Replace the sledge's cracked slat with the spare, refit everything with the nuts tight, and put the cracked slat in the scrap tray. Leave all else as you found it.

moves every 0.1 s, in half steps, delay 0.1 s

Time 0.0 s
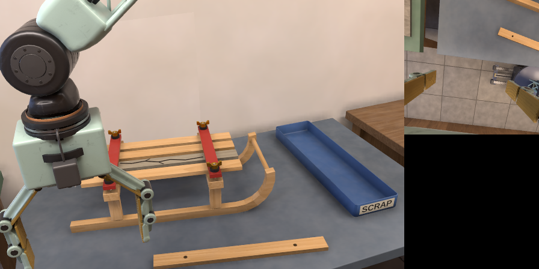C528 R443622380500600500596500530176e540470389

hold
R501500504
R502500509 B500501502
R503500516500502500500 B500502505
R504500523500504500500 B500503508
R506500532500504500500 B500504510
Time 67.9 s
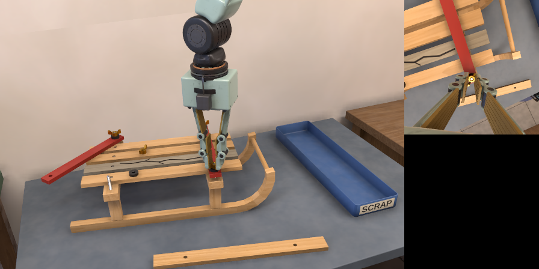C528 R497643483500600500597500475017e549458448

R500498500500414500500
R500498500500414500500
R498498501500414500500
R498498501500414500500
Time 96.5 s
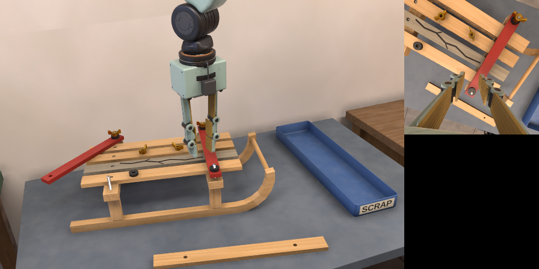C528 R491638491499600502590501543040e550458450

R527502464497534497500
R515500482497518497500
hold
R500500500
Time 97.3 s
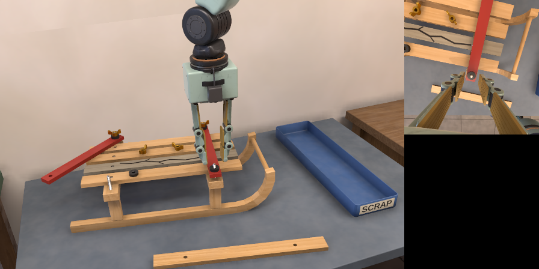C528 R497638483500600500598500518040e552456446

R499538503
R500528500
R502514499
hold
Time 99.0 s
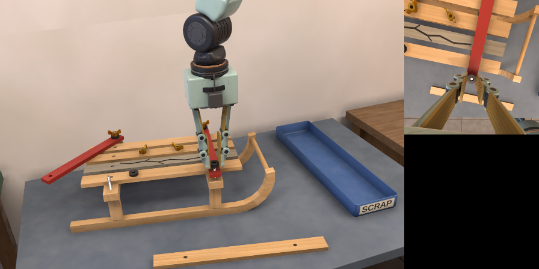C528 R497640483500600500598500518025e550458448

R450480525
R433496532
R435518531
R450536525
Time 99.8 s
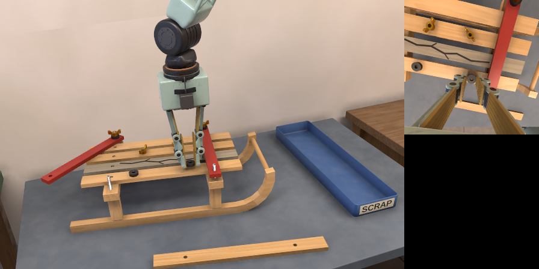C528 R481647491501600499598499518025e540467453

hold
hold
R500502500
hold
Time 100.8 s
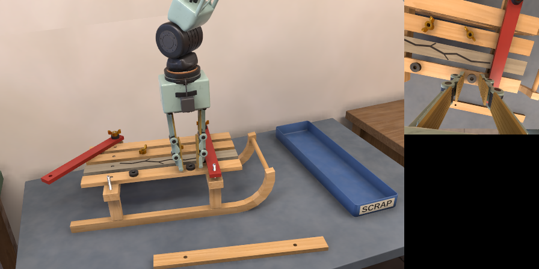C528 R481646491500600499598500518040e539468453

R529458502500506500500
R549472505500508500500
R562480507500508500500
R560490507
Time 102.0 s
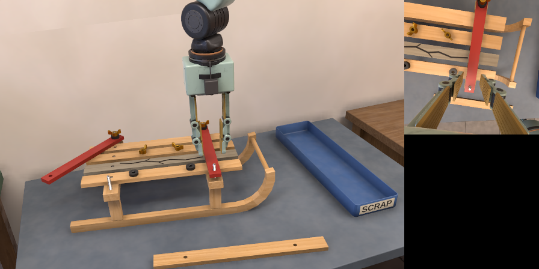C528 R496637493500600500599500512048e553458451

R500546500
R500538500
R500528500500500500500
R500522500
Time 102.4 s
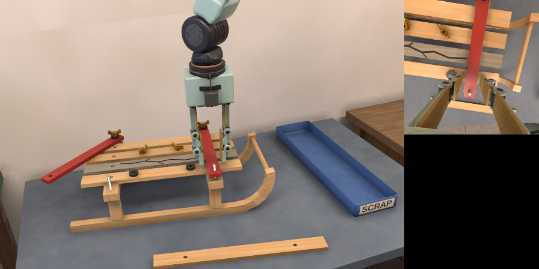C528 R496646493500600500599500512048e548462454

R500510500
hold
hold
R500500500500500500460
R500500500500500500460
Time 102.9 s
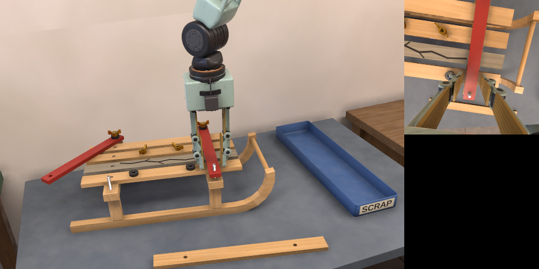C528 R496648493500600500599500512048e547464455

R500500500500500500460
R500500500500500500467
hold
hold
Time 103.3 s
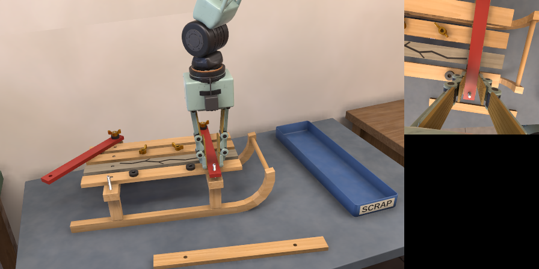C528 R496648493500600500599500512031e547464456

hold
hold
R501490502494500500500
R501478504487500499500
R500472506484500497500
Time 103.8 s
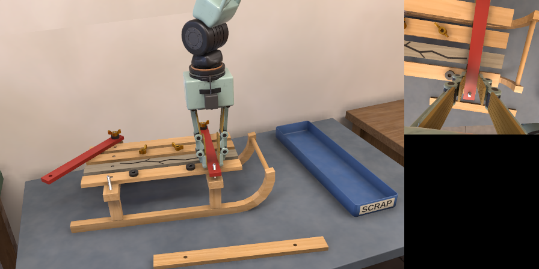C528 R496647493501600497599500512031e547463456

R500472504484498497500
R507478506487494499500
R520484508491488499500
R542492510496476501500
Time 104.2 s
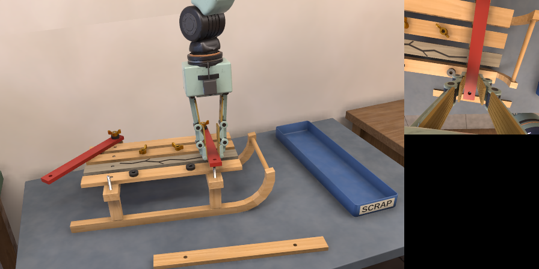C528 R497641494503599486599499515031e550464460

R559496514500468500500
R565500520502464499500
R564504523504462499500
R564508527506462500500
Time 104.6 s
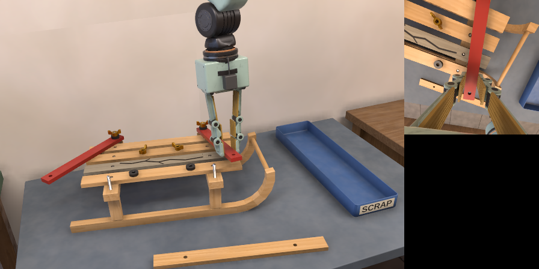C528 R509641497504599486593502537031e555462462

R561512531508464499500
R558516534511464500500
R554518535512464504500
R548518538510466505500
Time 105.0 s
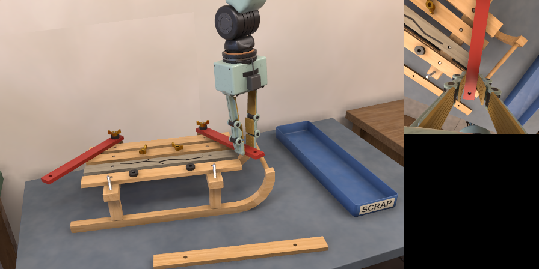C528 R521644504504600492579501561031e561460465

R540518534510470505500
R528514524510482505500
R515512511508492504517
hold
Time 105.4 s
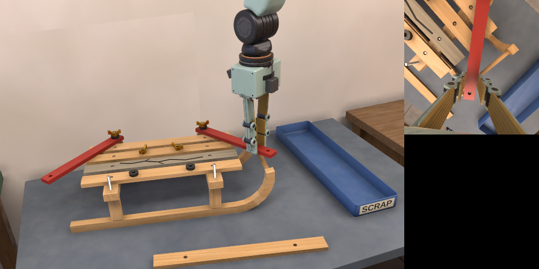C528 R529647510500600499567501574031e566459468

hold
R500500500
hold
hold
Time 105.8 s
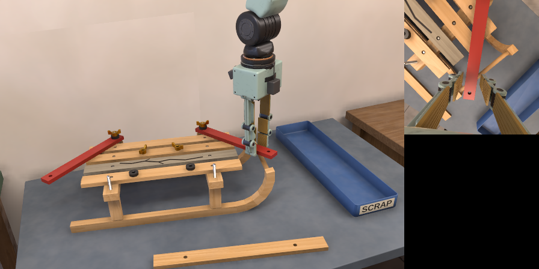C528 R529648510500600500567500575048e566459468

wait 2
R498478501500498500496
R496456500
R488446496500492500500
R473456497500486500500
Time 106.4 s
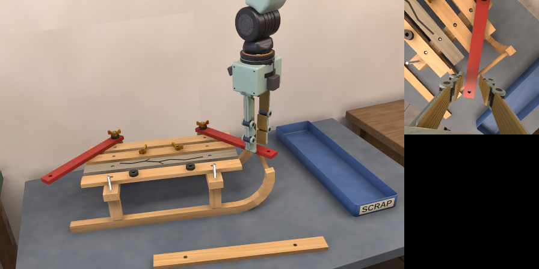C528 R529643510500600500566500575044e568457466

R449468495500478500500
R429476492500474500500
R409488491499470498500
R400494490500468500500
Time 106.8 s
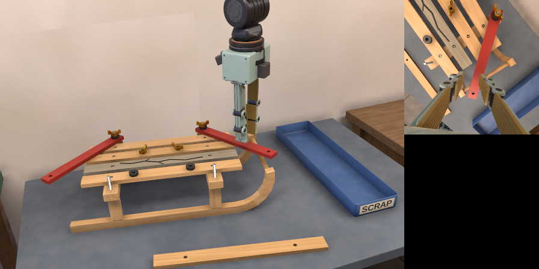C528 R519636509500600500555500584044e566454460

R393498489498466501500
R393498489499464503500
R391502489499464503500
R393502489500464504500
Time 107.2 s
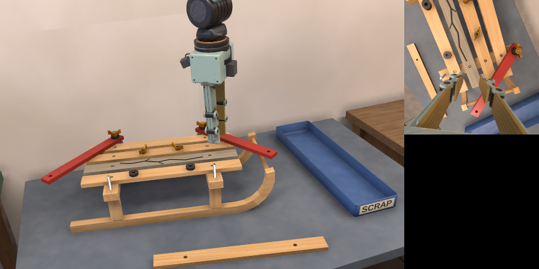C528 R498635507502600500533500595044e554460458

R391502489500466504500
R393504489501466504500
R398510489501466504500
R409514491500468504500
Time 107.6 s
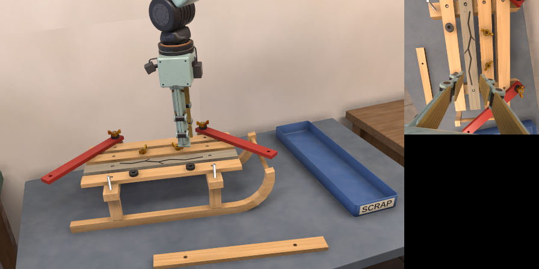C528 R475635505502600500508500600044e542467456

R432520495500476504500
R456524497500484504500
R480516497
hold
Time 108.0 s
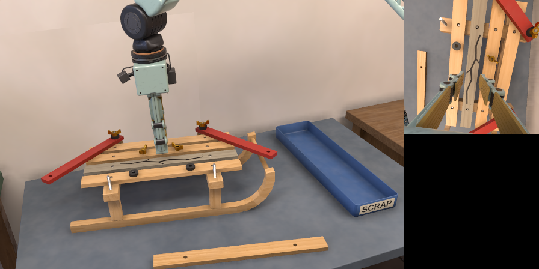C528 R460639503502600500489500599044e532475456

hold
R503500501501500502500
hold
hold
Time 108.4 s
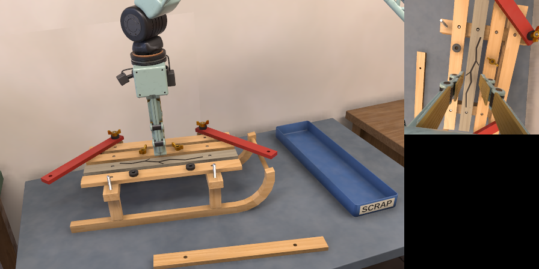C528 R460639503501600500488500599044e532475456

R500520500
R498540501500498500500
R498550501
R500540500
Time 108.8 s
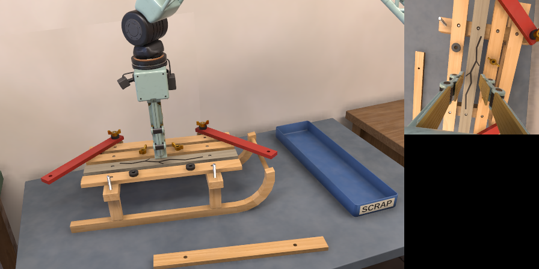C528 R460644503501600500488500599044e531477457

R502526499501500502500
R500518500
R500508500
hold
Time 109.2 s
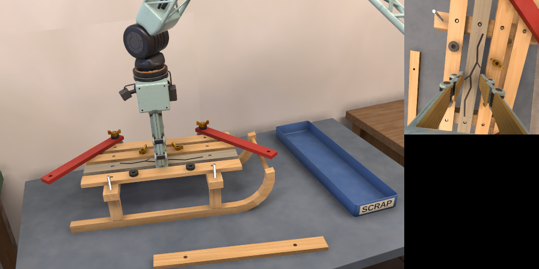C528 R460650503500600500487500599044e528480459

hold
R500498500500500500460
R500498500500500500460
R500500500500500500460
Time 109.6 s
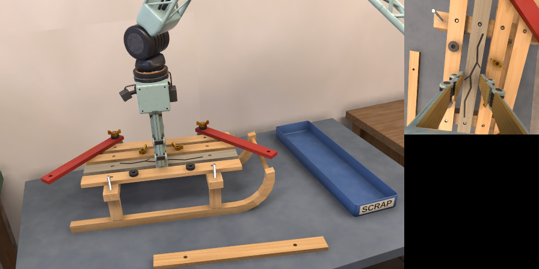C528 R460650503500600500487500599044e528480459

R500500500500500500490
R500500500500500500490
R500500500500500500490
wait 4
R500492500
R500486500
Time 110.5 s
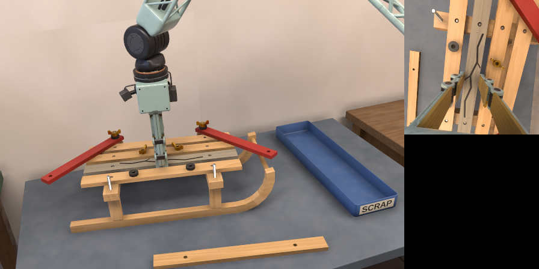C528 R460650503500600500487500599039e528480459

R500480500
R500478500
R500464500
R500452500
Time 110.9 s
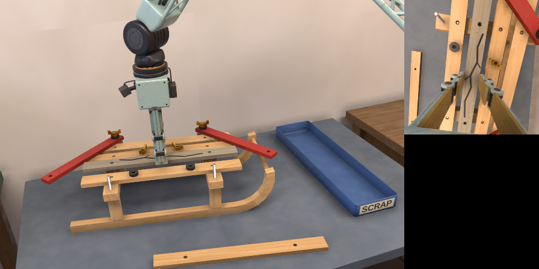C528 R460647503500600500487500599039e530478458

R500452500
R500464500
R500480500
hold
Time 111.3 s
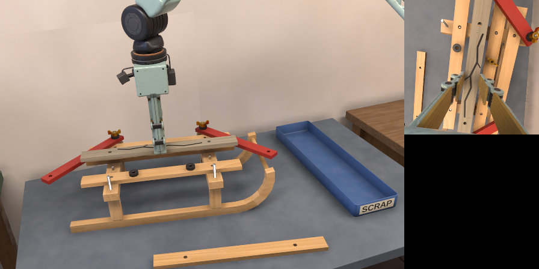C528 R460638503500600500487500599039e533474456

hold
hold
R507484502
R518468504500502500500
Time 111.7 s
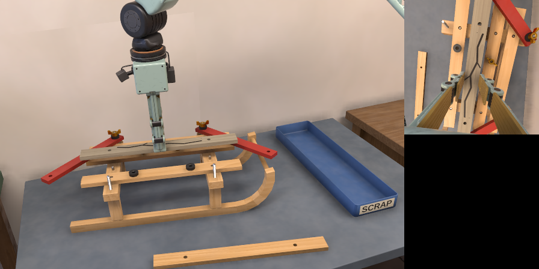C528 R460637503500600500487500599039e533474456

R547466512498508501500
R572478520498516501500
R591490528498524501500
R603492530499532498500
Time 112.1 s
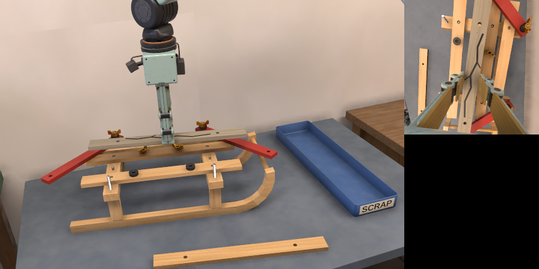C528 R468632505499600500493500600039e541468456

R607498530500534496500
R607500530500534496500
R606500531500532496500
R607500530499532496500
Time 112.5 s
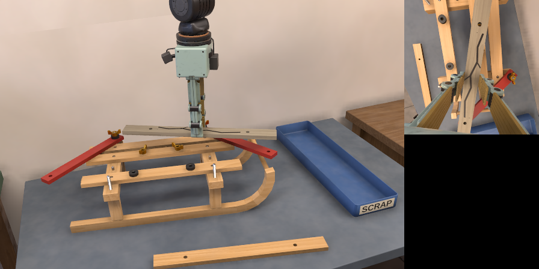C528 R490631512498600500517500599039e553461459

R607500530499534496500
R609498530500534496500
R608498532500534496500
R606498531500532496500
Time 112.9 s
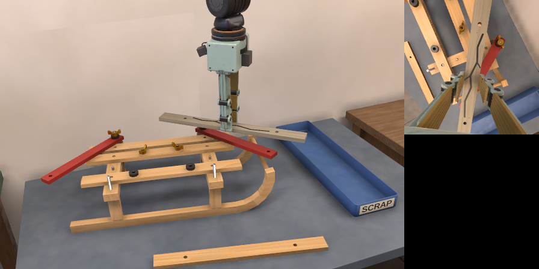C528 R513631518498600500541501591039e566456463

R606500531500532496500
R607500530500534496500
R608498532500534496500
R606500533500534496500
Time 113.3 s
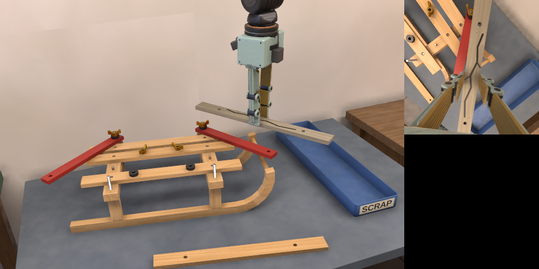C528 R535631524498600500561501579039e578453467

R606500533500534496500
R608500532500534496500
R607498530500534496500
R606500531500532496500
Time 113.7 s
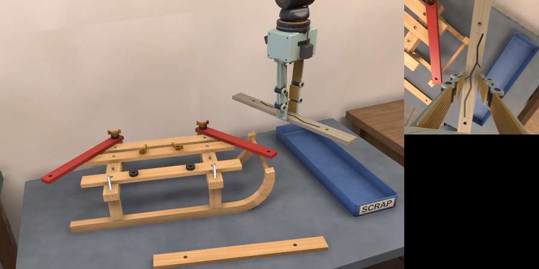C528 R557631531498600499579502561039e590451471

R601504531500532496500
R596510528500530496500
R582520525500526496500
R567528520500522496500
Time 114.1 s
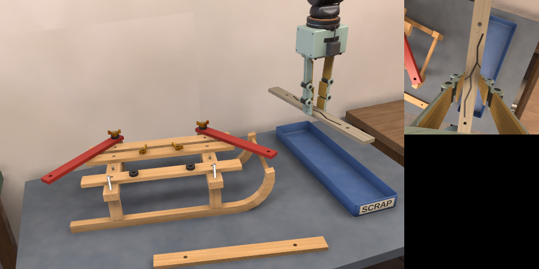C528 R578632537498600499591502541039e602450475

R548540514500518496500
R532546512501512497500
R515550507
R506544504
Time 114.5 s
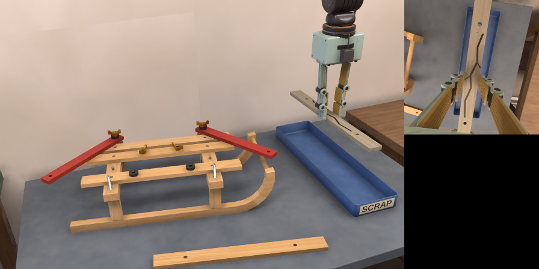C528 R590640540499600499596501529039e607454482

R500526500
hold
hold
hold
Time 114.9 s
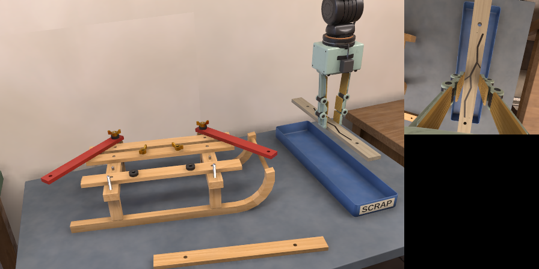C528 R590646540500600499596500528039e605457487

R502520506
R504544509
R502564510500502500500
R500568506
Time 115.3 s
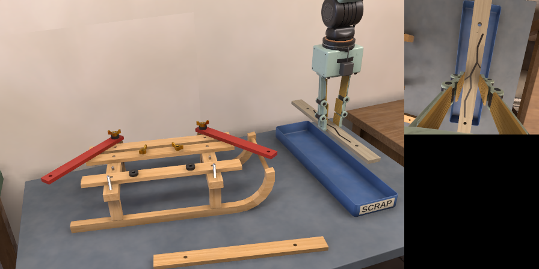C528 R591650541500600499596501529039e605460491

R501572502
R502576499
R502574499
R500572500
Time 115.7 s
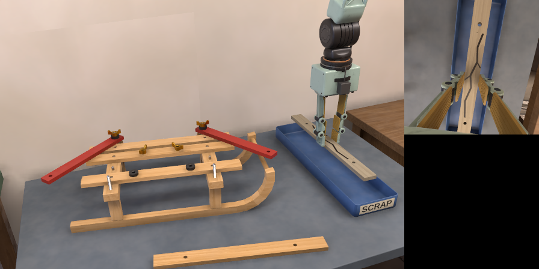C528 R591665542500600499596500528039e602471502

R500568500
R500560500
R500542500
R500524500502500499525
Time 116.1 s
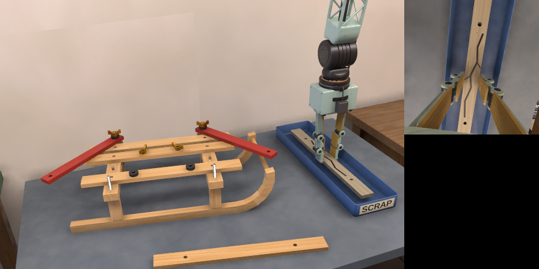C528 R591680542500600499596500528039e599482512

R500510500
hold
hold
hold
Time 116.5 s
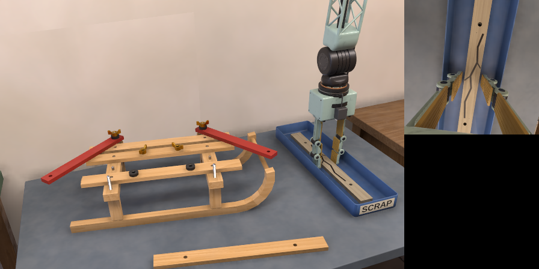C528 R591684542500600500596500528061e598484514

hold
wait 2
R500470500
R500438500
R499406498500496500500
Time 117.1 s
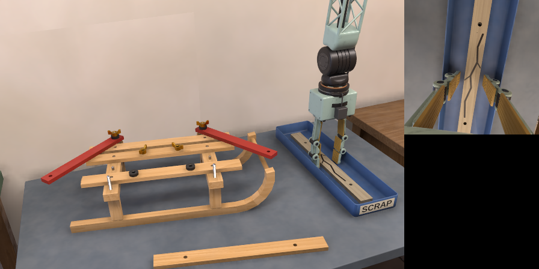C528 R591682542500600500596500528064e599483513

R500396500498490501500
R500394500497484499500
R500398500497480499500
R494412496497480499500
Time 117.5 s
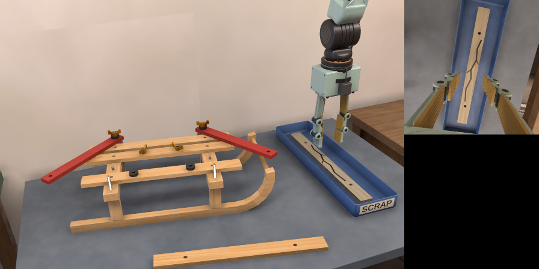C528 R591661542500600500594500534064e603467498

R490420491498480501500
R483430483500482500500
R478440476500484500500
R472450466497484499500
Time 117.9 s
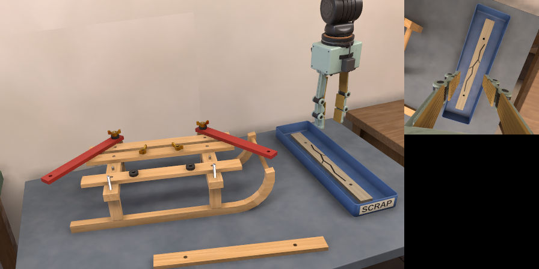C528 R589644540500600500588500547064e605456485

R468462461497484499500
R461472453498484501500
R454480445498482501500
R445490433498480501500
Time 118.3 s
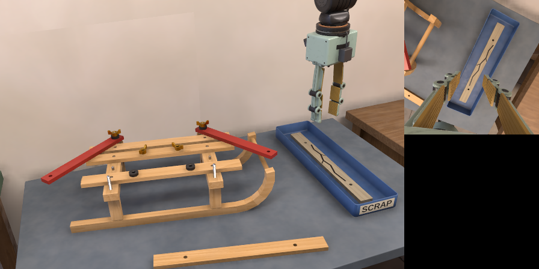C528 R582635532501600501583499556064e602449474

R435498422498476501500
R431498413496474501500
R429500413496474501500
R427500412496474501500
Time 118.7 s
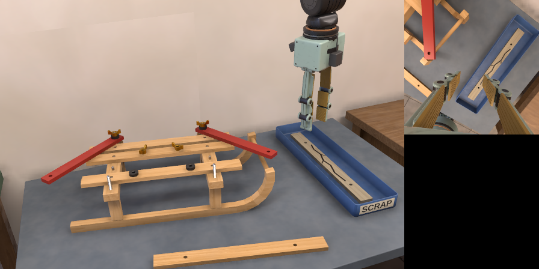C528 R570633516501600501572498569064e595446464

R428500410497474503500
R427500412497474503500
R428502411495474504500
R426500410495474504500
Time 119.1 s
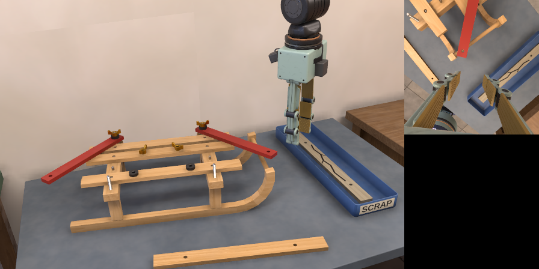C528 R555633498502600502558498582064e585444454

R428500410495472504500
R428500410495472504500
R427502412494474502500
R431502417494476502500
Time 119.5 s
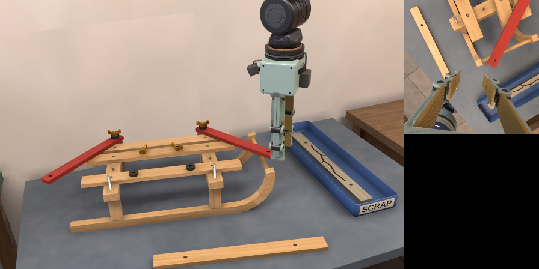C528 R540633479501600502540498592064e577443443

R435504424495478504500
R444510431495480504500
R449518438495480504500
R452532445495482504500
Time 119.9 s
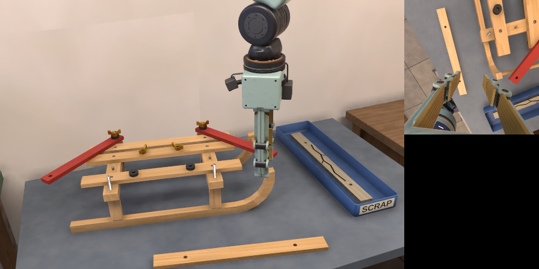C528 R527634463502600502525498597064e568443434

R458542450495482504500
R462554456497482503500
R470562464497482503500
R474572471496482501500
